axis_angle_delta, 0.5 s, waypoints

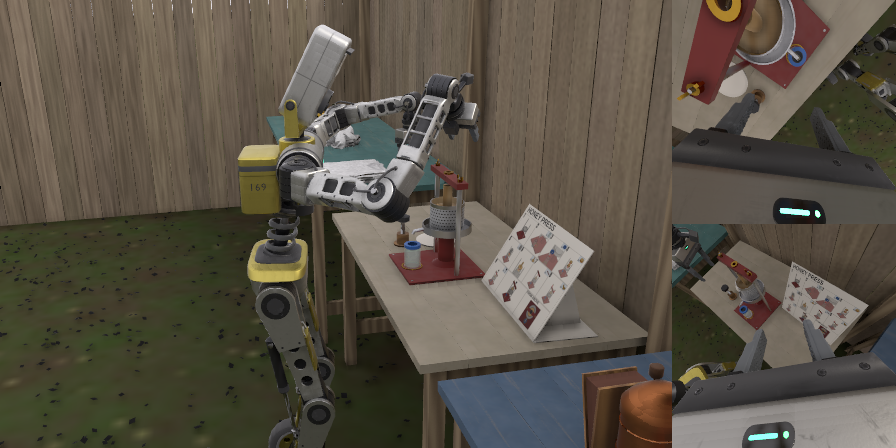R 477 -188 584, 37 65 -66, 87 -50 0, 52. L 411 366 373, 1 -1 -100, -84 -54 -1, 79. Base. Camera 152 -1862 946, 0 94 -33, 100 -1 -3

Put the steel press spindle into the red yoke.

right position: 0.0 0.0 0.0; rotation: -0.73 -0.21 -0.66 0.1
left position: -8.5 11.9 -9.0; rotation: -0.01 0.01 1.00 27.1
